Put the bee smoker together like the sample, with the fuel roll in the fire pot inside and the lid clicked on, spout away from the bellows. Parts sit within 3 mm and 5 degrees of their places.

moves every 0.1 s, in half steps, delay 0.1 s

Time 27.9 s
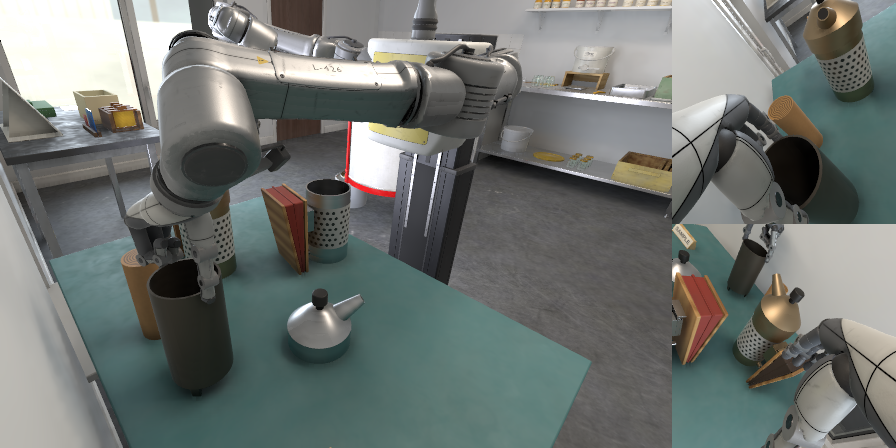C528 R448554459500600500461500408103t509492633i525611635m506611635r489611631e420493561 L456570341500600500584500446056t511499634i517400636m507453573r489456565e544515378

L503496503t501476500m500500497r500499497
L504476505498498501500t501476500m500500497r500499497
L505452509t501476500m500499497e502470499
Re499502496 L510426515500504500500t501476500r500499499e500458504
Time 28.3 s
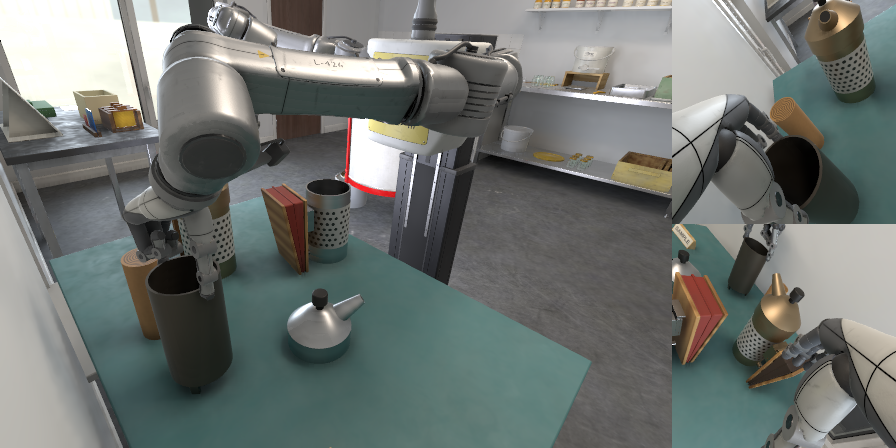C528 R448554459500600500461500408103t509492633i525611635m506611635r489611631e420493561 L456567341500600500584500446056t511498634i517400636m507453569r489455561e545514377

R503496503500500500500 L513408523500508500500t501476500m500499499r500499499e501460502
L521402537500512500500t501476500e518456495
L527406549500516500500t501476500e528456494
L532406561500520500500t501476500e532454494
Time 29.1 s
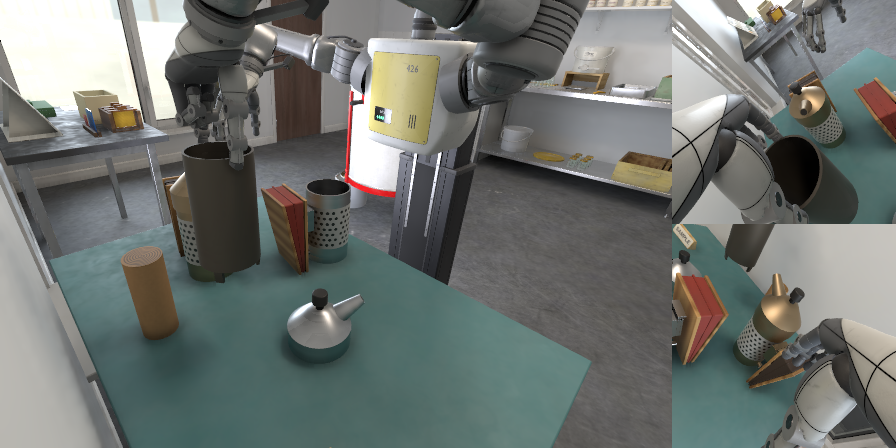C528 R448554459500600500461500408103t509492633i525611635m506611635r489611631e420493561 L467531362500600499570499428056t511498634i517400636m507452568r489454560e561495373

L548448593502524499500t500476500e535476497
L550454597502524499500t500476500e531480497
L550460599502526499500t500476499e527484498
L551468600504526499500t500476499e523486500
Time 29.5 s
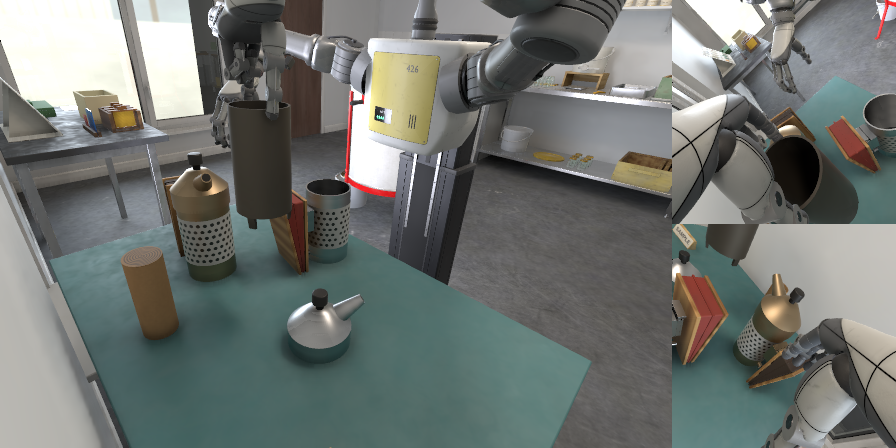C528 R448554459500600500461500408103t509492633i525611635m506611635r489611631e420493561 L477521382500600499556499417056t511498634i517400636m507452568r489454560e571489372

L549474601504524499500t500476499e522488500
L550480603502522499500t500476500e522490500
L552486604502520499500t500476500e520490501
L552496604502518499500t500476500e515494501
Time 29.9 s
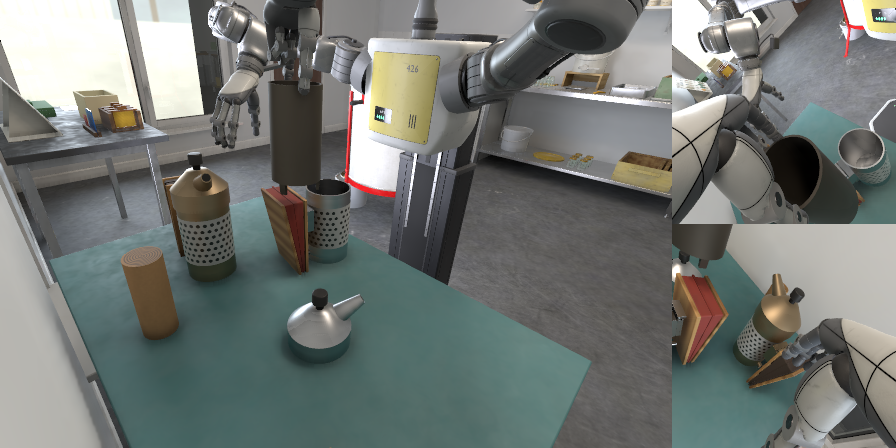C528 R448554459500600500461500408103t509492633i525611635m506611635r489611631e420493561 L488516404500600499541499409056t511498634i517400636m507452568r489454560e578486372

L549504601502518499500t500476500e511496500
L544514588504514499500t500476499e508498499
L536522572504508499500t500476499
L526530550t500476499
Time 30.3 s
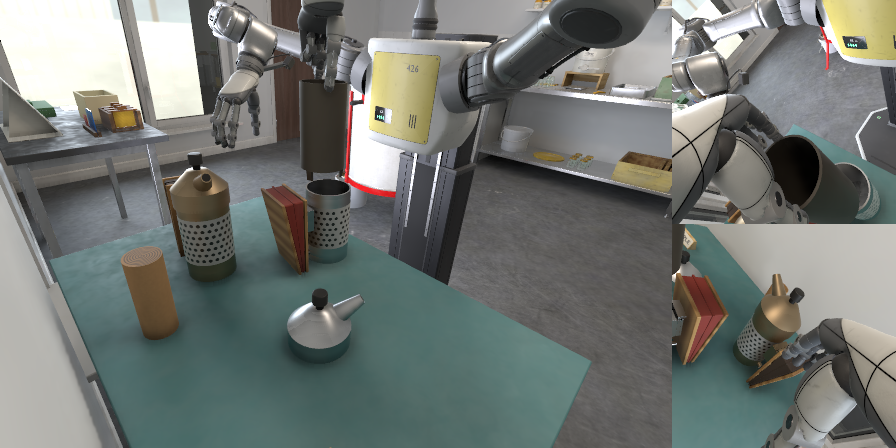C528 R448554459500600500461500408103t509492633i525611635m506611635r489611631e420493561 L498518424500600499531499405056t511498634i517400636m507452568r489454560e582484372

L516532530t500476500
L508520514t500476500
Lt500476500
Lt500476500
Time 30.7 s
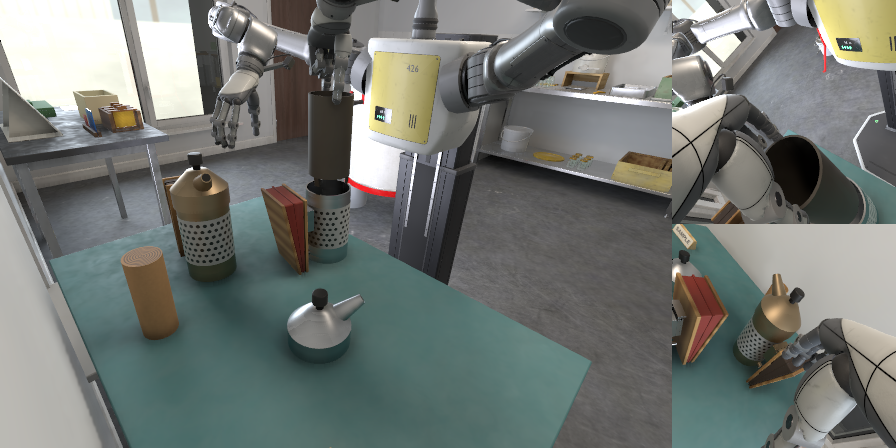C528 R448554459500600500461500408103t509492633i525611635m506611635r489611631e420493561 L500524429500600500530500405056t511498634i517400636m507452568r489454560e584485371

L503498501t500476499
Lt500476499
Lt500476499
L500498500t500476500
Lt500476500
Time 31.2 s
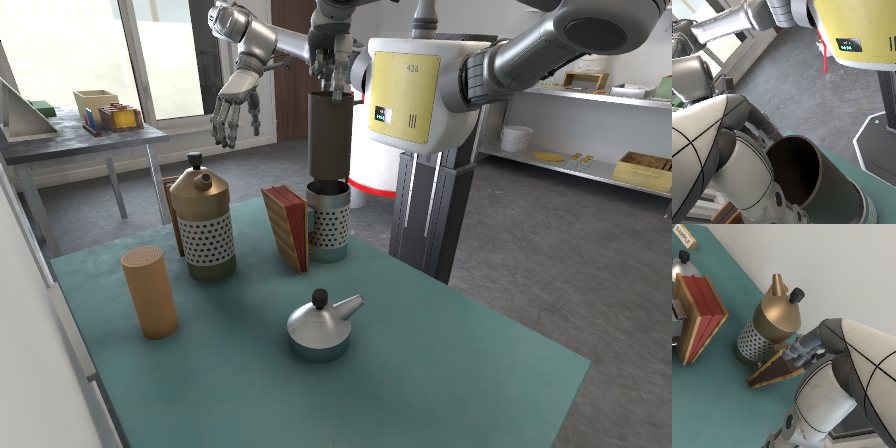C528 R448554459500600500461500408103t509492633i525611635m506611635r489611631e420493561 L500524429500600500530500405056t511498634i517400636m507452568r489454560e584486371

Lt500476500
Lt500476499
L503496501t500476499
Lt500476499
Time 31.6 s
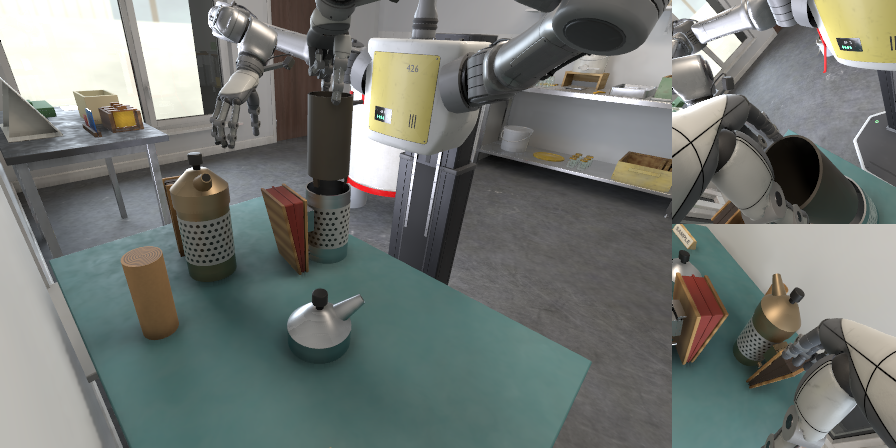C528 R448554459500600500461500408103t509492633i525611635m506611635r489611631e420493561 L500524429500600500530500405056t511498634i517400636m507452568r489454560e584486371

L503504501t500476500
L503516501500502500500t500476500
L503528501t500476500
L502536499t500476499
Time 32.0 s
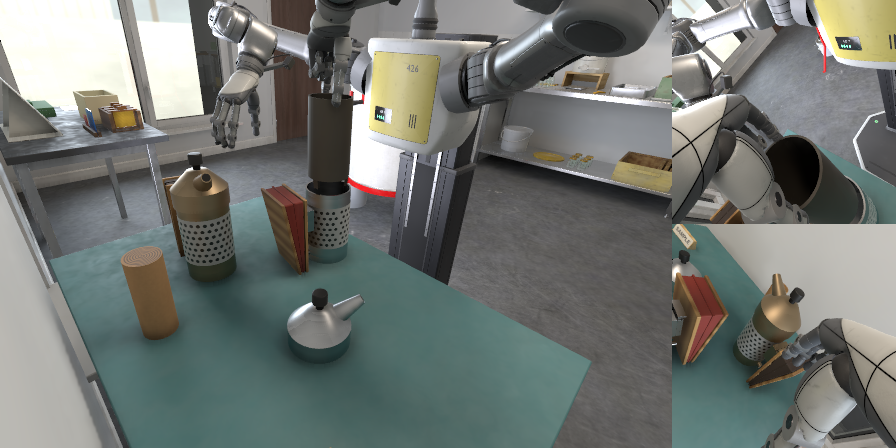C528 R448554459500600500461500408103t509492633i525611635m506611635r489611631e420493561 L500525429500600500529500404056t511498634i517400636m507452568r489454560e583487371

L503544501t500476499e500518496
L503554501t500476499e500518496
L501562502t500476500
L501570502t500476500
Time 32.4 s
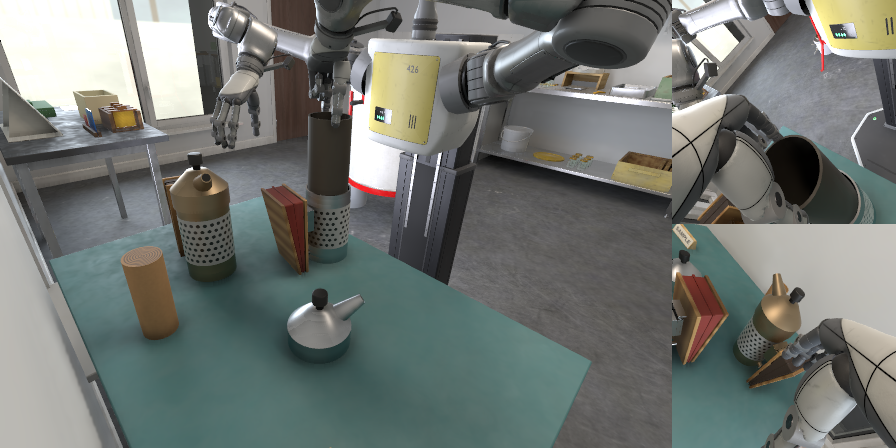C528 R448554459500600500461500408103t509492633i525611635m506611635r489611631e420493561 L500536429501600500529500404056t511498634i517400636m507452568r489454560e584491370

L503576501t500476500
L503576501t500476499
L503568501t500476499
L503560503t500476499e496528495
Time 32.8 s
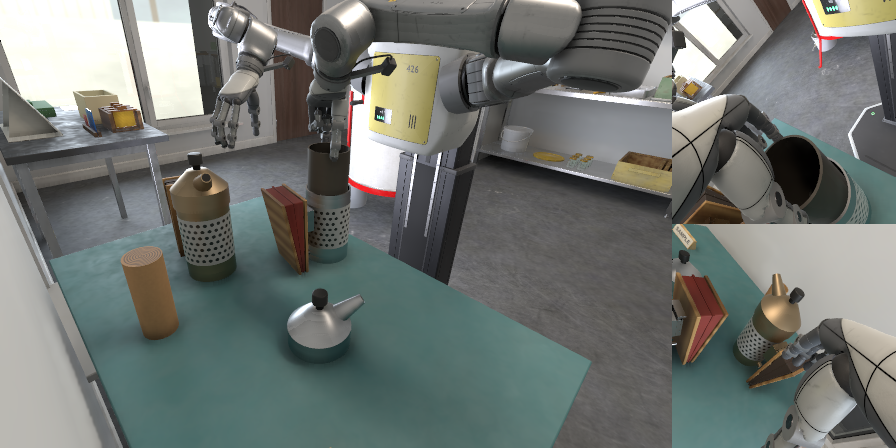C528 R448554459500600500461500408103t509492633i525611635m506611635r489611631e420493561 L500552429501600501529500404056t511498634i517400636m507452568r489454560e583499368

L503550503t500476500e497520497
L503542501t499476500
L503534501t499476500
L501524502t499476499
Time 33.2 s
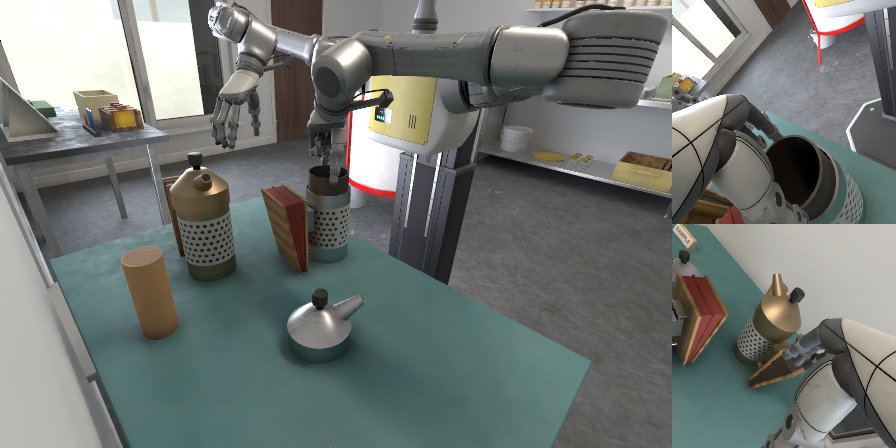C528 R448554459500600500461500408103t509492633i525611635m506611635r489611631e420493561 L500564429501600500529500404056t511498634i517400636m507452568r489454560e583504367

L501514502t499476499
L503506501t499476499
Lt499476499
L503498501t499476500
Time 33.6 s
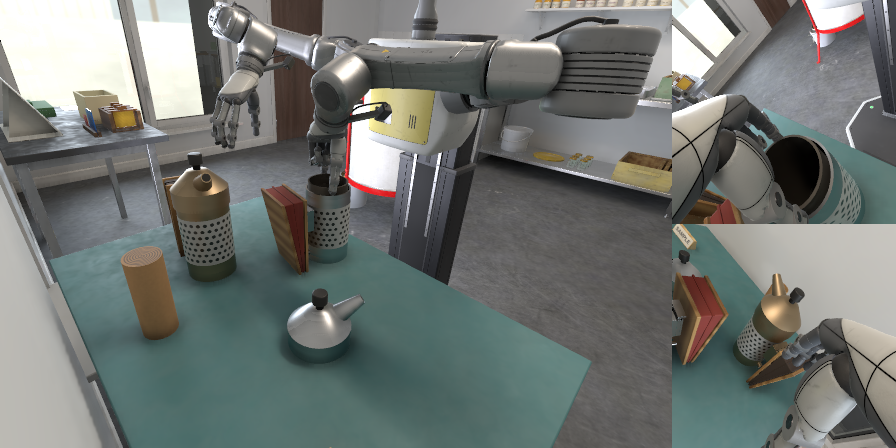C528 R448554459500600500461500408103t509492633i525611635m506611635r489611631e420493561 L500568429500600500529500404056t511498634i517400636m507452568r489454560e582507367

Lt499476500
Lt500488501i501511501
Lt500499500i500499500
Lt500501500
hold
Li499500500
Lt500501500i500499500
Lt499504500i500495500m500500501r500500501
Lt499506500i500494500m500501506r500502505
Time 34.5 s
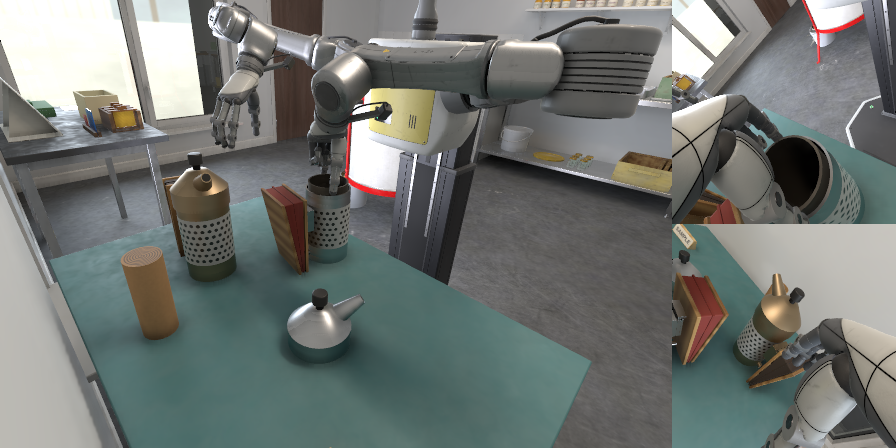C528 R448554459500600500461500408103t509492633i525611635m506611635r489611631e420493561 L500568429500600500529500404060t510501634i516398636m507452568r489454560e582507367

Lt499504500i500497500r500501506
Lt500501500m500500507r500501506
L501488502t500499500m500500506r500501506
L501470502i500499500m500500505r500501505
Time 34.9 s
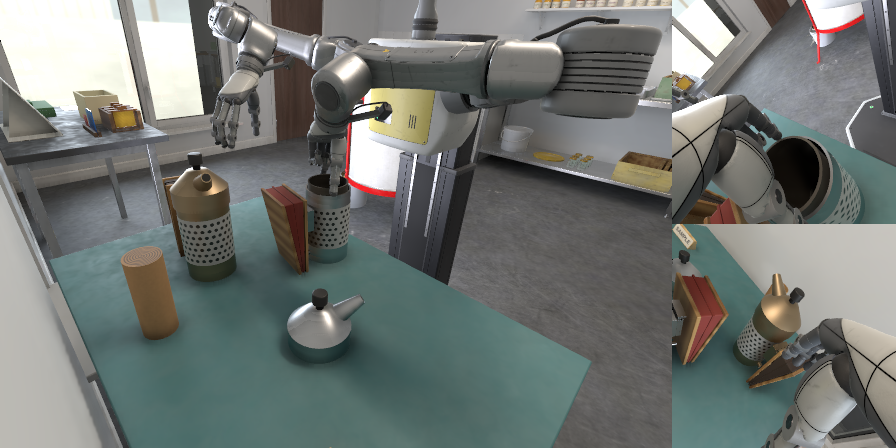C528 R448554459500600500461500408103t509492633i525611635m506611635r489611631e420493561 L500568429500600500529500404068t509507634i516393636m507453574r489455566e582507367

L503454501m500500503r500501503
L503446501
L503456501m500500501
L501478502
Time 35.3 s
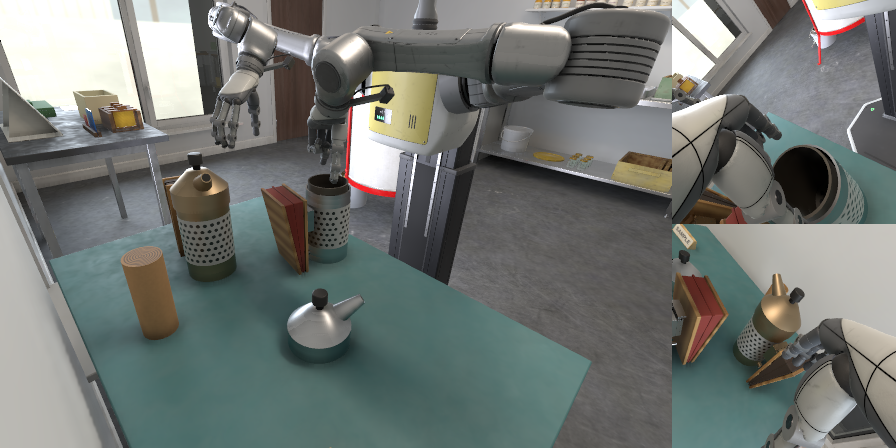C528 R448554459500600500461500408103t509492633i525611635m506611635r489611631e420493561 L500560429500600500529500404067t509506634i516392636m507453579r489457571e583503367

hold
hold
hold
L489478487500498500500t501496500i500501500e493486503
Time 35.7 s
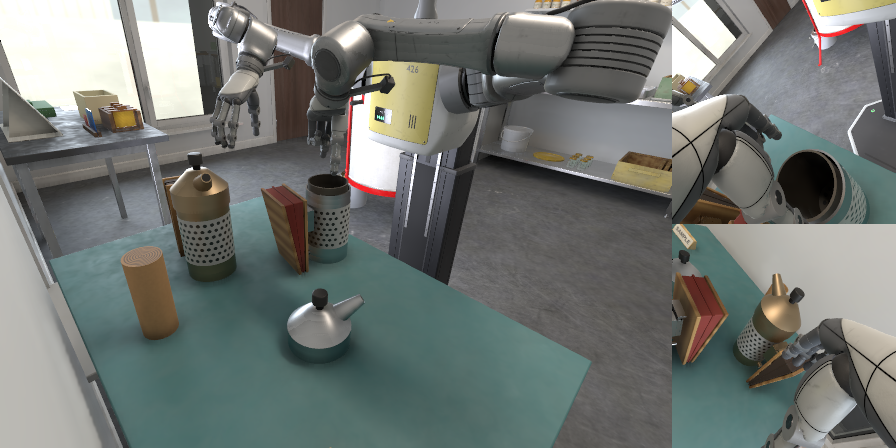C528 R448554459500600500461500408103t509492633i525611635m506611635r489611631e420493561 L500557429500600500529500404067t509506634i516392636m507453580r489457571e583502368

L470458471500496500500t501493500i500504500
L450454453500490500500t502491500i500507500
L434462439500482500500t501495500i500509499
L424468430500474500500t501495500i500503499e462494506
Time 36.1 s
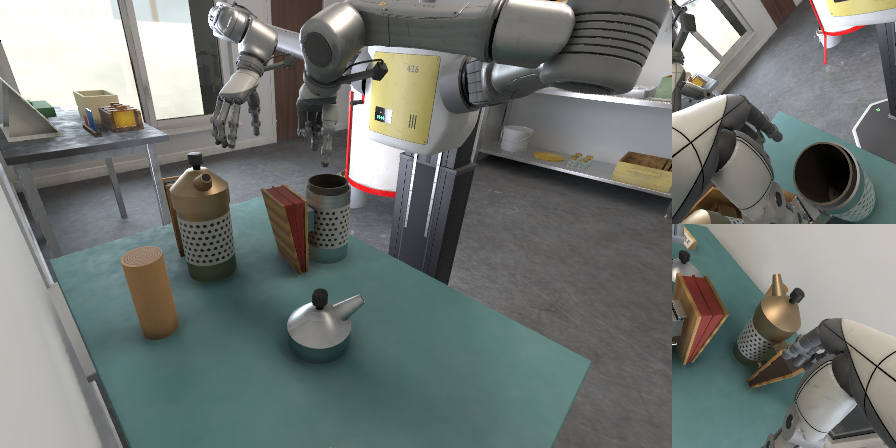C528 R448554459500600500461500408103t509492633i525611635m506611635r489611631e420493561 L494551423501600501533500406058t511499634i516397636m507453580r489457571e580499368

L418474426498470501500i500503500e458494507
L417480422498466501500t500495500i500504500e456496508
L417486422498462501500t500499500i500503500e452500510
L417492422499460503500e449500511
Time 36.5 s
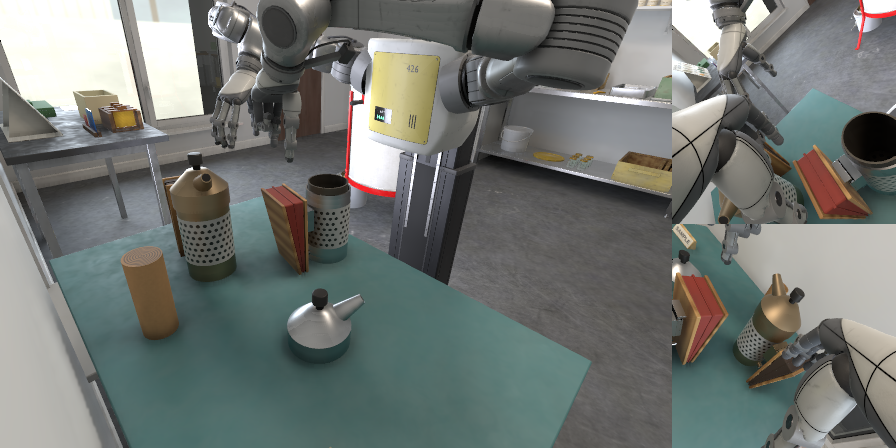C528 R448554459500600500461500408103t509492633i525611635m506611635r489611631e420493561 L476545407501600501552500415049t511494634i516403635m507453580r489457571e572497370

L417496422497460503500i500499500e447500514
L416500421496460501500t500501500e440504516
L414508421496460501500e435508520
L415518423497462503500e432512524
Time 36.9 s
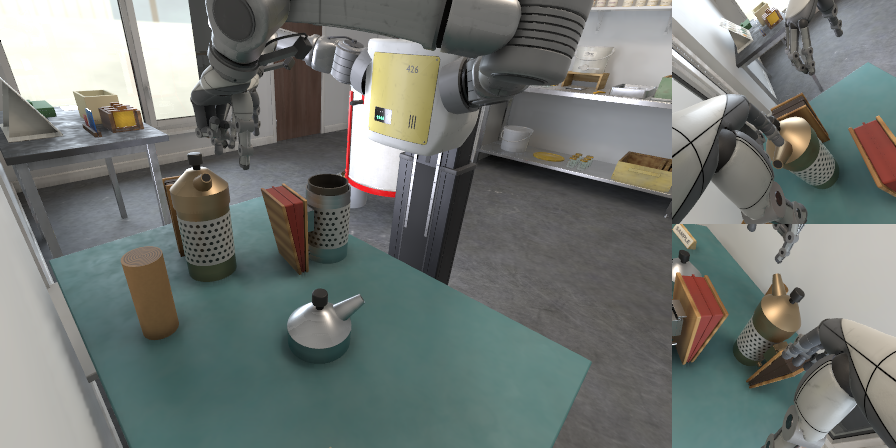C528 R448554459500600500461500408103t509492633i525611635m506611635r489611631e420493561 L455544387501600502577500436049t511494634i516404635m507453580r489457571e558498374

L420526424497464503500
L423540427496466501500
L429552433496468501500
L443564447497474503500
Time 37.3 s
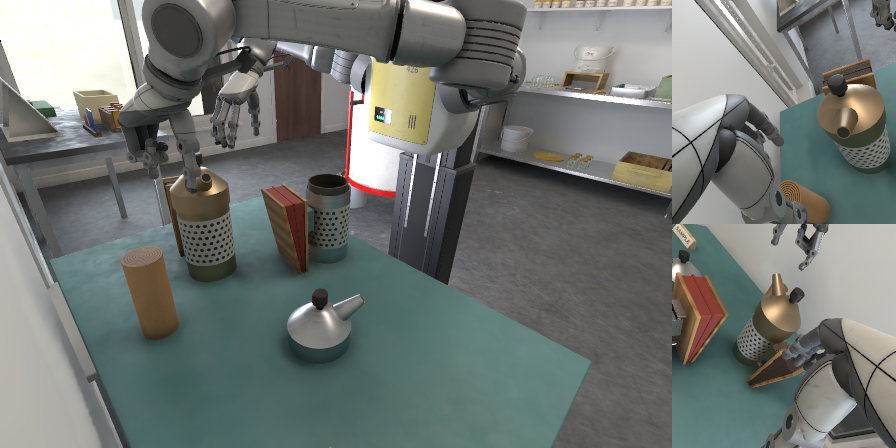C528 R448554459500600500461500408103t509492633i525611635m506611635r489611631e420493561 L440550373501600501590500456049t511494634i516404635m507453580r489457571e546501378

L460570464497482503500e445542530
L480566480496490501500
L493552492
L499530498
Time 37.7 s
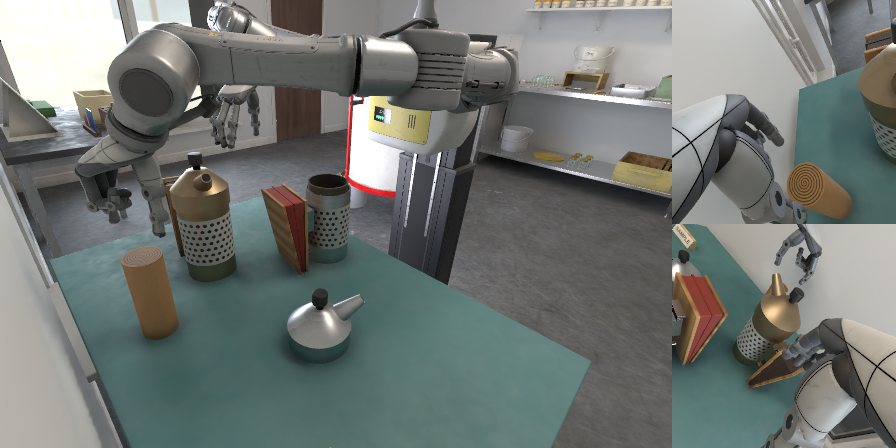C528 R448554459500600500461500408103t509492633i525611635m506611635r489611631e420493561 L430564364501600501595500469049t511494634i516404635m507453580r489457571e535509384

L503510501
hold
hold
hold
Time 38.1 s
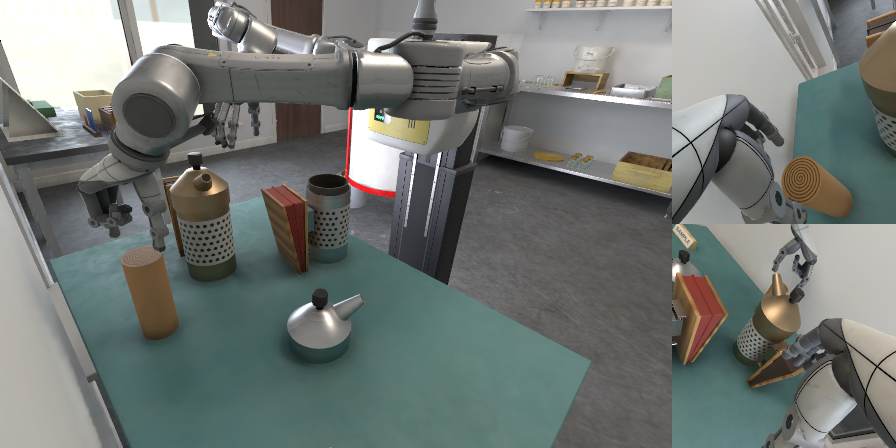C528 R448554459500600500461500408103t509492633i525611635m506611635r489611631e420493561 L429568363500600500595500469049t511494634i516404635m507453580r489457571e534512384

hold
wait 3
L505514502t501497500i500504500
L505530502t501495500i500506500
L503534503501498502500i500506500
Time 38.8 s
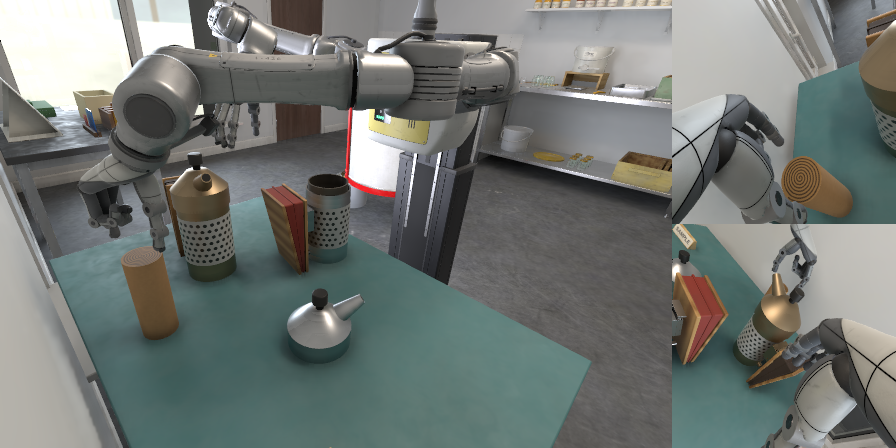C528 R448554459500600500461500408103t509492633i525611635m506611635r489611631e420493561 L430571363500600500595500469047t512492634i516406635m507453580r489457571e534514384

L503528503t501496500i500506500
L505518502500500500500t501496500i500505500
R503498501 L504510500i500505500
Lt501497500i500505500
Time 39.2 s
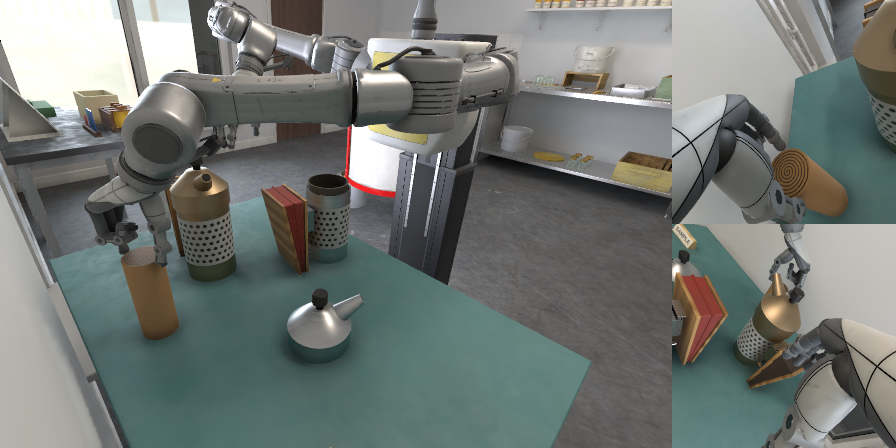C528 R448554459500600500461500408103t509492633i525611635m506611635r489611631e420493561 L429576364500600500595500469039t512488634i516413635m507453580r489457571e535516384

Li499500500
Li500503500
Lt500493500i501509499m500500497r500500498
Lt500489499i502514498r500500497
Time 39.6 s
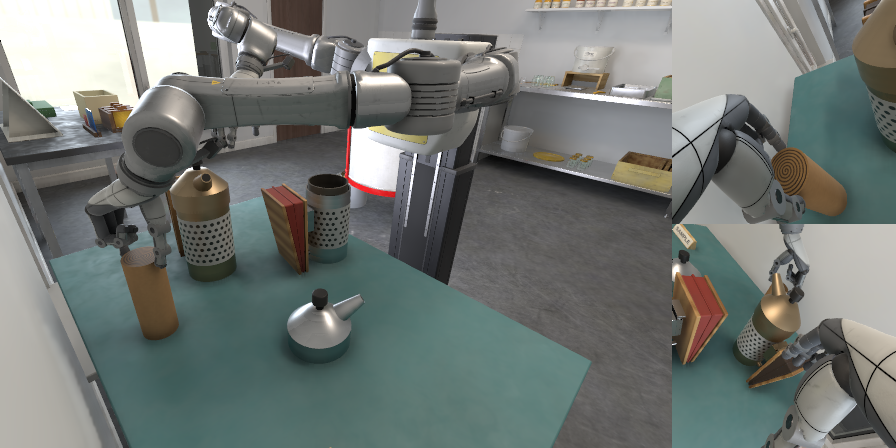C528 R448554459500600500461500408103t509492633i525611635m506611635r489611631e420493561 L429577363500600500595500469036t513486634i516414635m507453580r489457571e534517384

Lt500488499i501512499m500500496r500500497
Lt501486499i501512499m500500497r500500497
Lt501487499m500500497r500500497
Lt500487499i501513498m500500497r500500497
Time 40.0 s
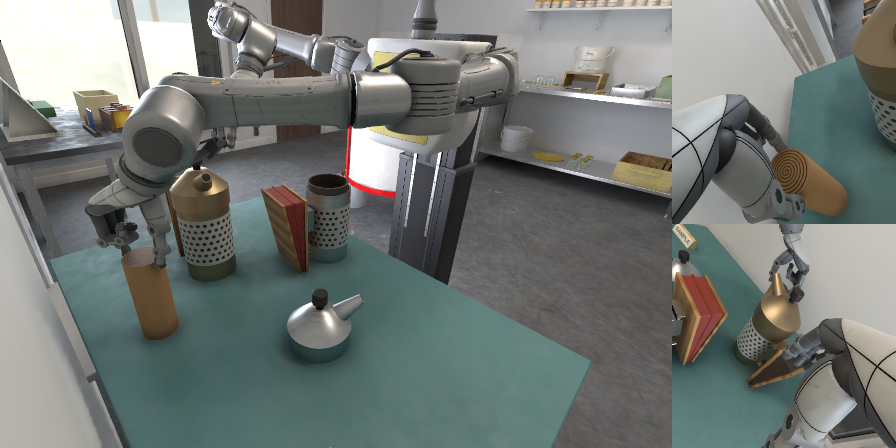C528 R448554459500600500461500408103t509492633i525611635m506611635r489611631e420493561 L429577363500600500595500469034t513485634i517417635m507453575r489457567e534517384

Lt500488499m500500497r500499497
L505494502t500487498m500500497r500499497
L508476499t500487498m500500497r500499497
L512454498t500487498i501512498m500500497e504476500
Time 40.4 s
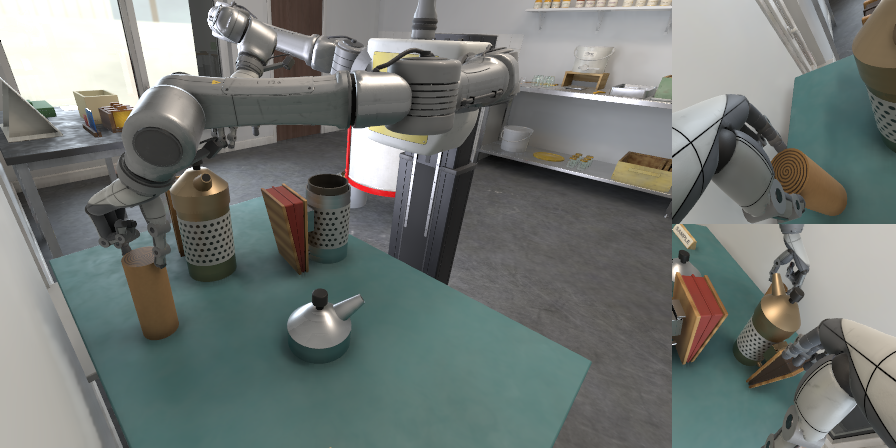C528 R448554459500600500461500408103t509492633i525611635m506611635r489611631e420493561 L430576363500600500595500469034t513485634i517417635m507453572r489456563e535517384

L522432500500504500500t500487498m500499497r500499498e507462495
L530418506500512500500t500487499e515460494
L539410513500520500500t500487499r500498499e522464491
L549404522500524500500t500487499e529458487
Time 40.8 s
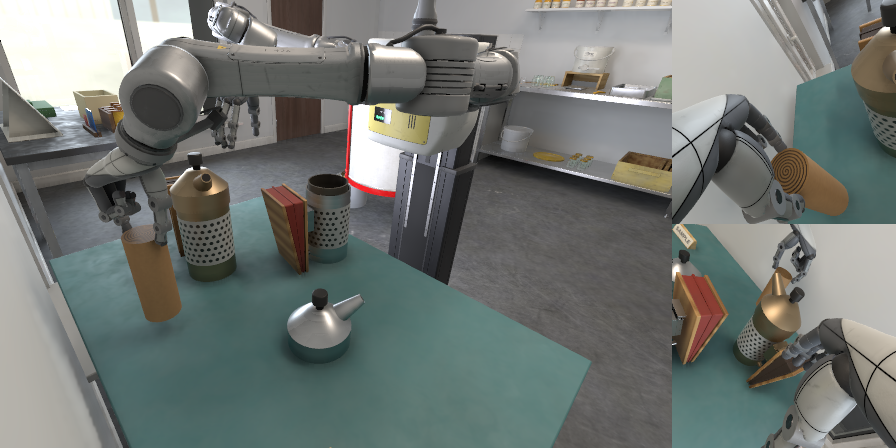C528 R448554459500600500461500408103t509492633i525611635m506611635r489611631e420493561 L434561363500600500593500464035t513485634i517417635m507452568r489454560e541507381

L558410534500528500500t500487498e537458484
L565416546502532499500t500487498e541464484
L570426555502534499500t500487498e546470485
L572436560502534499500t500487499e544474485
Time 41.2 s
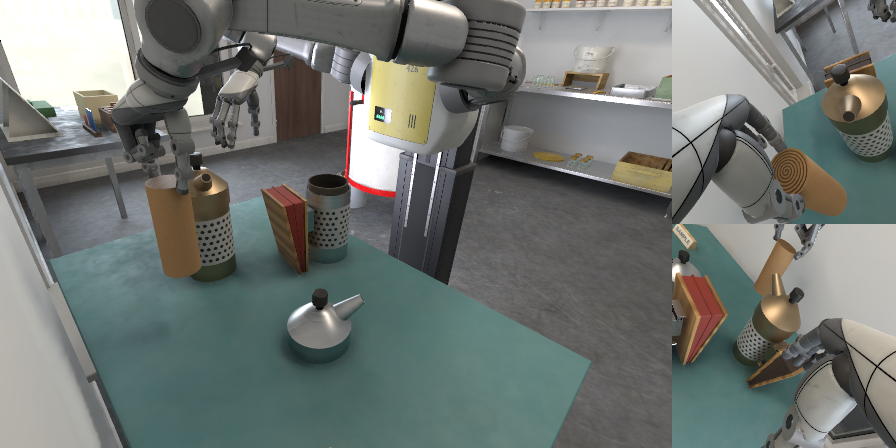C528 R448554459500600500461500408103t509492633i525611635m506611635r489611631e420493561 L444545370499600499585500447035t513485634i517417635m507452568r489453560e549499377

L574444566501536497500t500487499e543482488
L576450570501538497500t500487499e537482490
L576458571503538497500t500487499e538484492
L576464576504538499500t500487498e536488493
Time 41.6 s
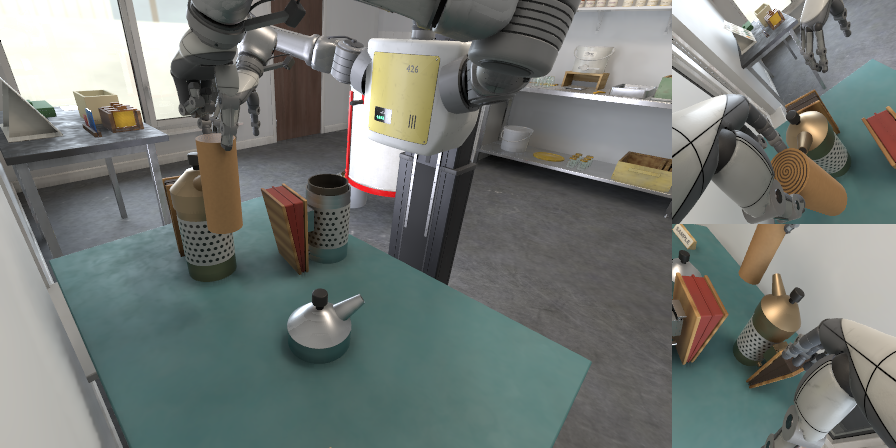C528 R448554459500600500461500408103t509492633i525611635m506611635r489611631e420493561 L460533383499600499568500427035t513485634i517417635m507452568r489453560e561494374

L577470578502536499500t500487498e536492493
L577474580501536497500t500487498e530492495
L576478582501534497500t500487499e528492496
L575484585502532499500t500487499e526494496
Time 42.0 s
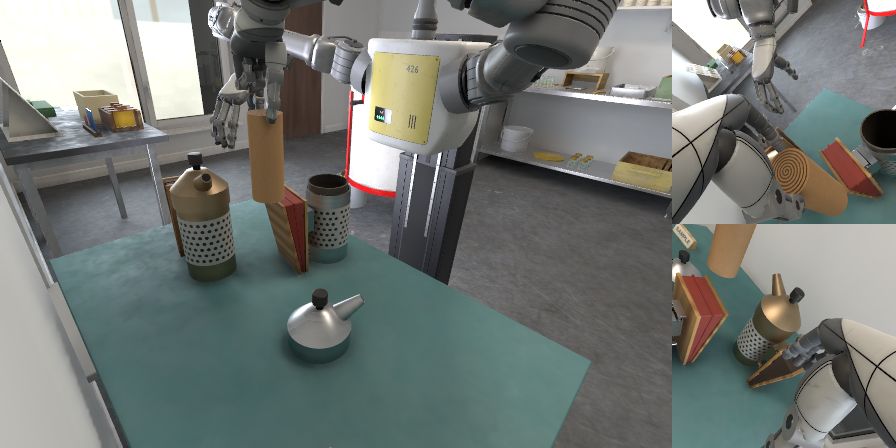C528 R448554459500600500461500408103t509492633i525611635m506611635r489611631e420493561 L478526402499600499544499410035t513485634i517417635m507452568r489453560e573490372

L574488583502528499500t500487499e525496497
L572494582503526497500t500487499e521496498
L563500576503520497500t500487498e516498498
L552504568502512499500t500487498e515498499
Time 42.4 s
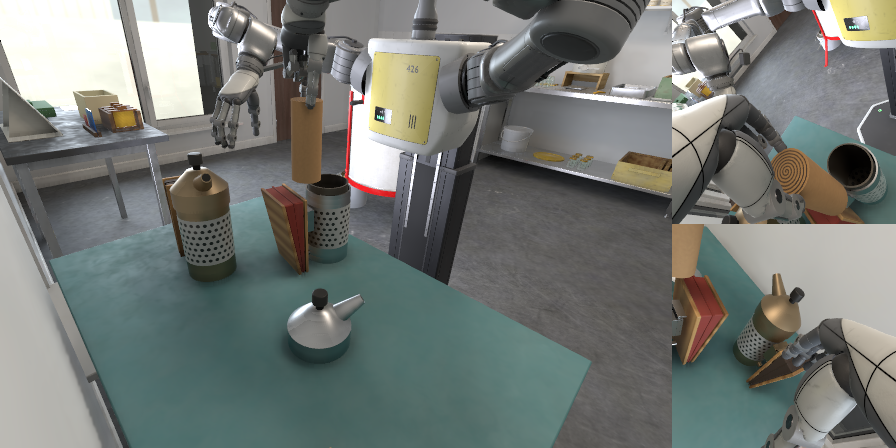C528 R448554459500600500461500408103t509492633i525611635m506611635r489611631e420493561 L492524417499600499527499404035t513485634i517417635m507452568r489453560e578488371

L535508553502506499500t500487498e508500499
L523512538t500487499e502502499
L512508521t500487499
Lt500487499
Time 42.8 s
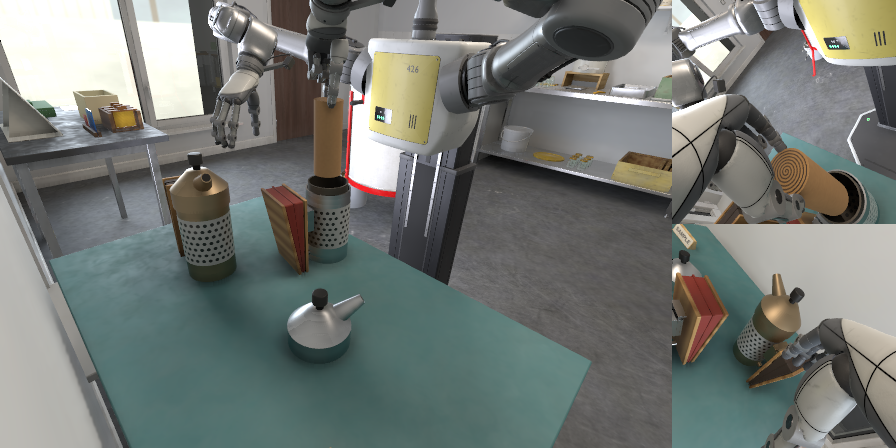C528 R448554459500600500461500408103t509492633i525611635m506611635r489611631e420493561 L500526429500600499521499402035t513485634i517417635m507452568r489453560e581488371

Lt500487499
L503500501t500487498
L503502501t500487498
L501510502t500487498
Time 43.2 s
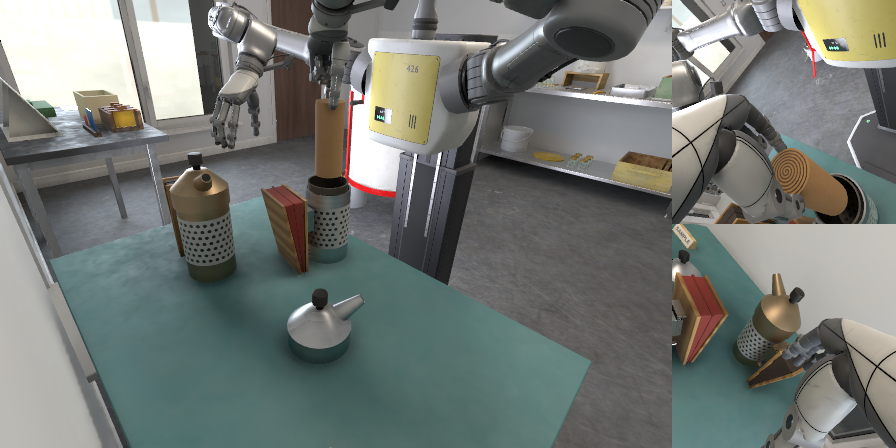C528 R448554459500600500461500408103t509492633i525611635m506611635r489611631e420493561 L500526429500600500521500402035t513485634i517417635m507452568r489453560e581488371

L498522501t500487499
L498536501498500501500t500487499
L501544502t500487499
L503554503t500487499
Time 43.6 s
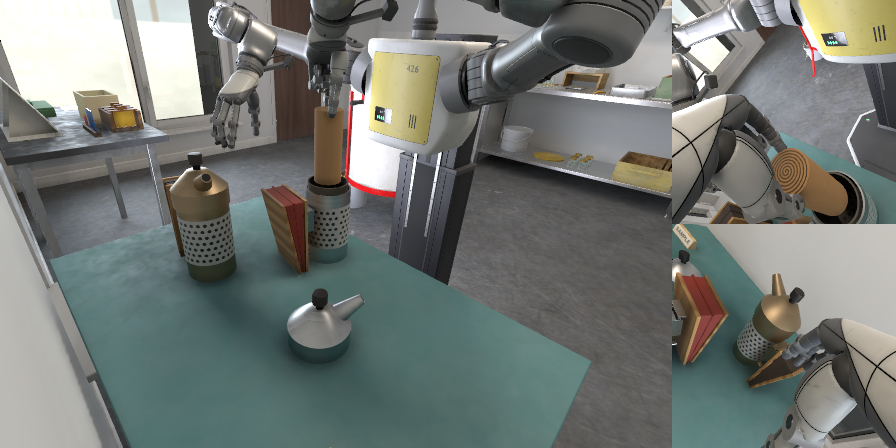C528 R448554459500600500461500408103t509492633i525611635m506611635r489611631e420493561 L500533429500600499521499402035t513485634i517417635m507452568r489453560e581491370

L503562501t500487498
L503568501t500487498e495532493
L503570501t500487498e498530494
L503568501t500487499e496532495
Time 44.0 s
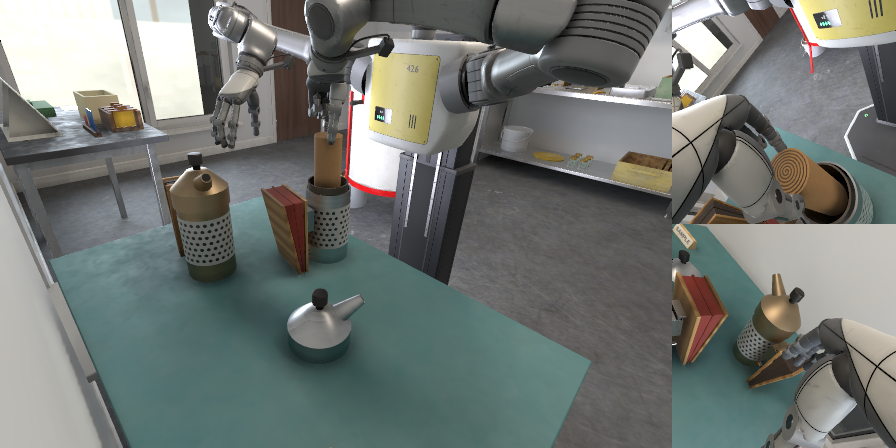C528 R448554459500600500461500408103t509492633i525611635m506611635r489611631e420493561 L500547429500600499521499402035t513485634i517417635m507452568r489453560e581498368

L503562501t500487499e496532495
L503550501t500487499
L503542501t500487499
L503532501t500487498
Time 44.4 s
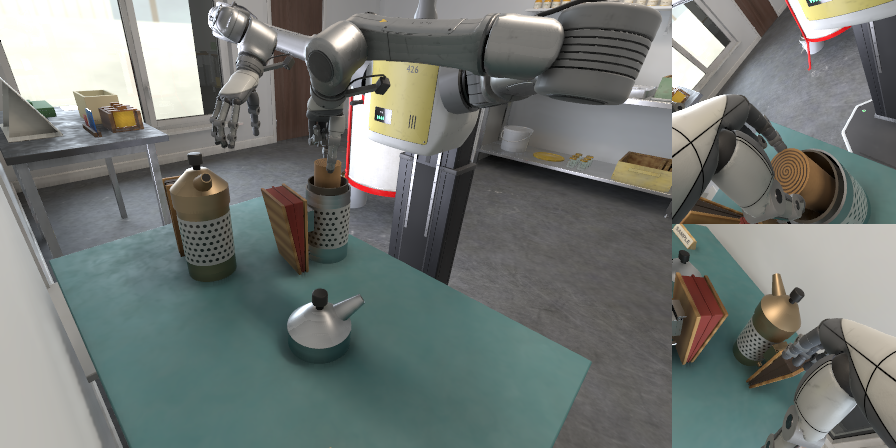C528 R448554459500600500461500408103t509492633i525611635m506611635r489611631e420493561 L500559429500600499521499402035t513485634i517417635m507452568r489453560e580503368

L503524501t500487498
L501512502t500487498
Lt500487499
Lt500487499
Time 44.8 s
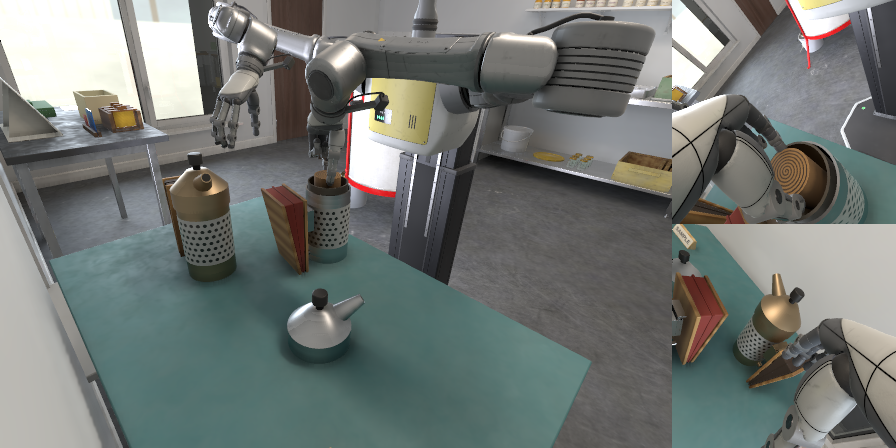C528 R448554459500600500461500408103t509492633i525611635m506611635r489611631e420493561 L500565429500600499521499402035t513485634i517417635m507452568r489453560e580506367

Lt500487499
Lt500487499
L503498501t500487498
Lt500493499i501506499
Lt500500499i500501500
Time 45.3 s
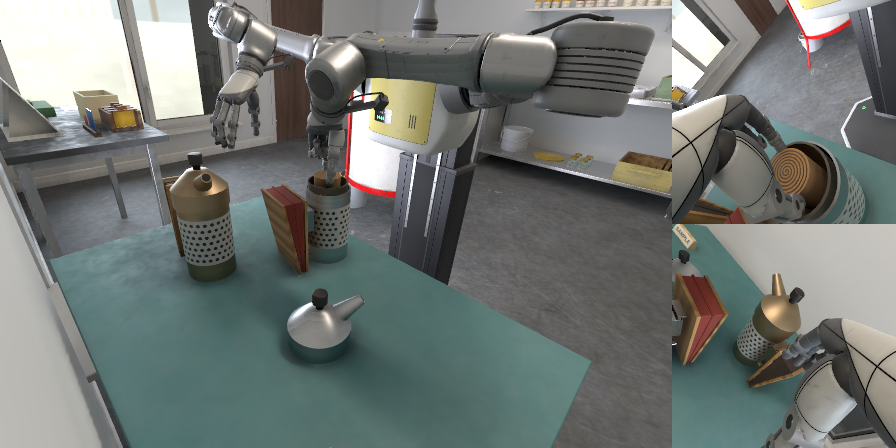C528 R448554459500600500461500408103t509492633i525611635m506611635r489611631e420493561 L500565429500600499521499402035t513485634i517417635m507452568r489453560e580506367

Lt500501500i500499500
hold
Lt500500501i500499500
Lt500501500i500499500
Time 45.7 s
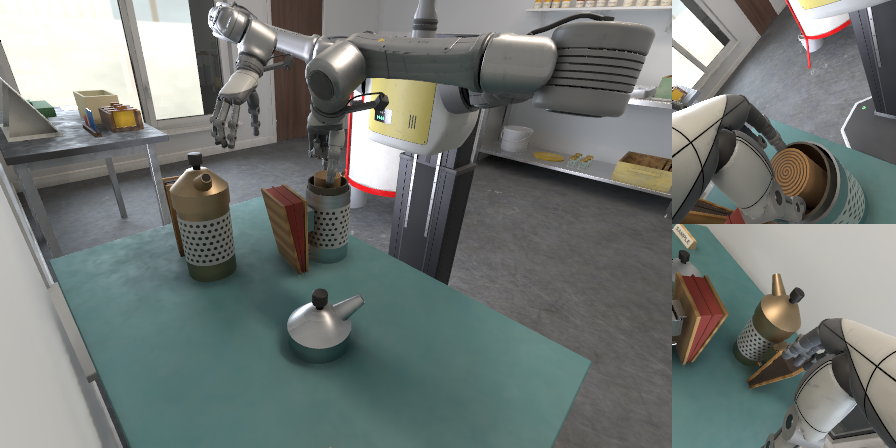C528 R448554459500600500461500408103t509492633i525611635m506611635r489611631e420493561 L500565429500600499521499402038t512487634i517415635m507452568r489453560e580506367

Lt499504500i500495500m500500501
Lt499505500i500493500m500501506r500502505
Lt500503500
Lm500500507r500501506
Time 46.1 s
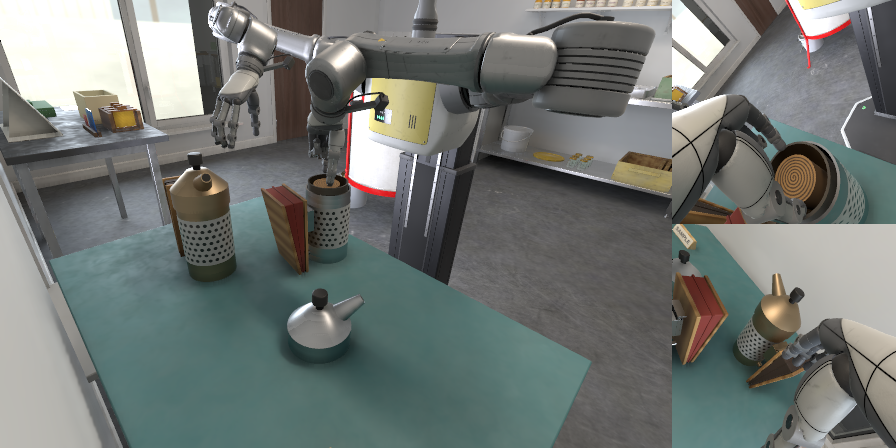C528 R448554459500600500461500408103t509492633i525611635m506611635r489611631e420493561 L500565429500600499521499402043t512491634i517411635m507452570r489454561e580506367

L503488501t500499500m500500506r500501506
L503468501m500500505r500501505
L501452502r500501504
L501446504m500500502
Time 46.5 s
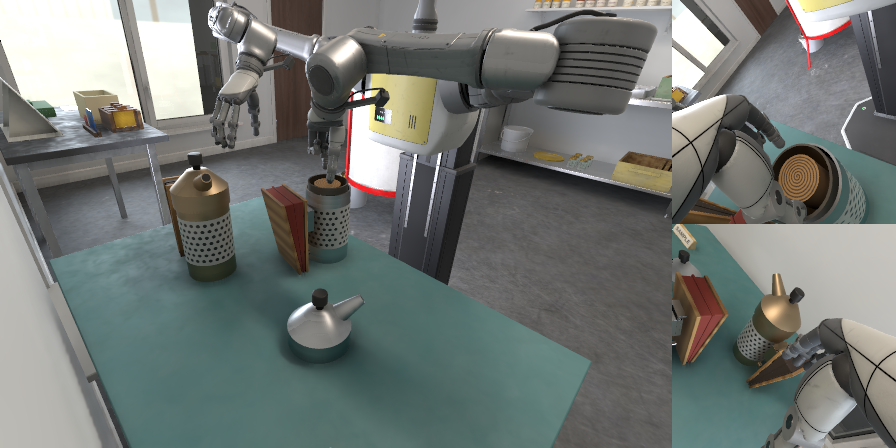C528 R448554459500600500461500408103t509492633i525611635m506611635r489611631e420493561 L500561429500600499521499402045t512491634i517408635m507453578r489456569e580505367

L503456501e495478504
L503478501e499484503
hold
hold
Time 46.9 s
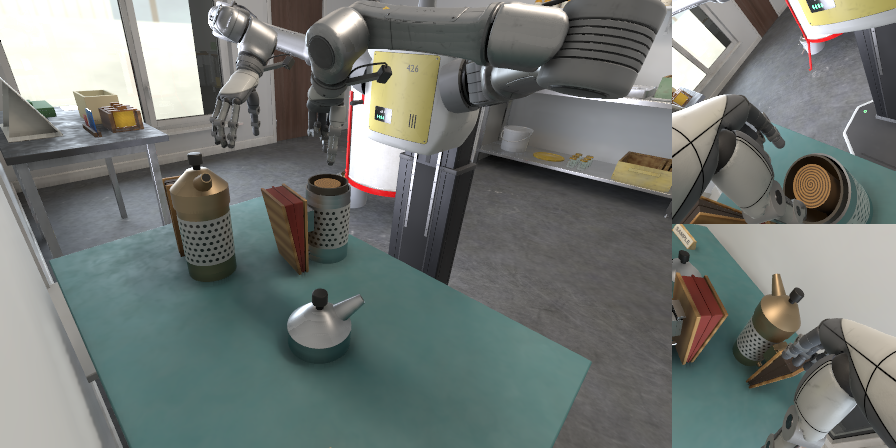C528 R448554459500600500461500408103t509492633i525611635m506611635r489611631e420493561 L500553430499600499521499402044t512491634i517408635m507453580r489456571e581500368

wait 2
L503500501
L500500500
L500500500
hold
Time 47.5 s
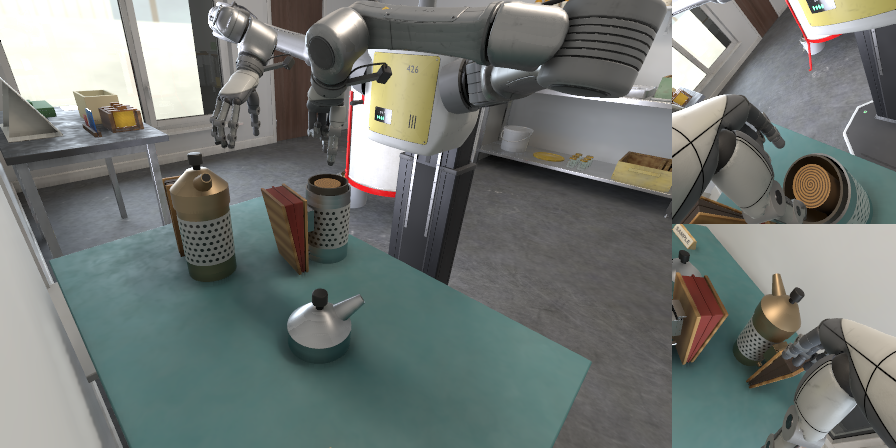C528 R448554459500600500461500408103t509492633i525611635m506611635r489611631e420493561 L500553429500600499521499402044t512491634i517408635m507453580r489456571e581500368

hold
hold
L503512501t500504500i500495500
L504526499t499507500i500492500
L503532497502500499500t499510500i500490500
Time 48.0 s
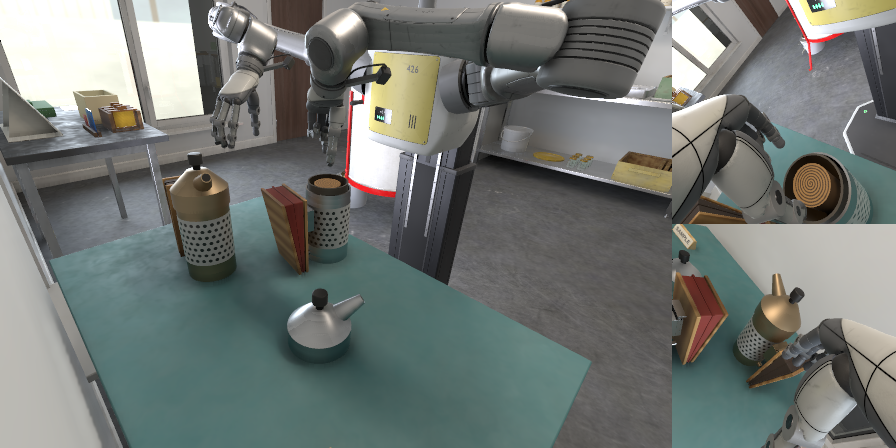C528 R448554459500600500461500408103t509492633i525611635m506611635r489611631e420493561 L500555429500600499521499402048t511493634i517405635m507453580r489456571e581501368

L503530497t498511500i499490500
L504526499t499509500i500492500
L504524500i500495500
L503524501
